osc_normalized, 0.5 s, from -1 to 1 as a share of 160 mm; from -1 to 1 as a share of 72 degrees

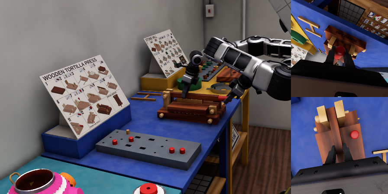R 640 -44 116, 33 9 -94, 26 -96 0, 22. L 426 -102 107, 67 -3 -74, -25 93 -26, 26. Base. Camera -281 1175 643, 67 -67 -33, -73 -68 -9

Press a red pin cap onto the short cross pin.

[-0.002, 0.002, 0.006, 0.002, -0.001, 0.000, 0.28, 0.000, 0.000, 0.000, 0.000, 0.000, 0.000, 0.31, 0.000, 0.000, 0.000]
